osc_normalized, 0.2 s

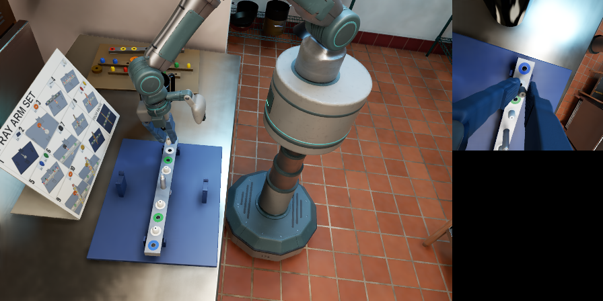R 463 343 998, -21 -9 -97, -97 -12 22, 15. Base. Camera 266 1017 1777, 2 -65 -76, -98 -15 10

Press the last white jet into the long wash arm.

[-0.007, 0.001, -0.069, 0.000, 0.000, 0.000, 0.76, 0.000, 0.000, 0.000]
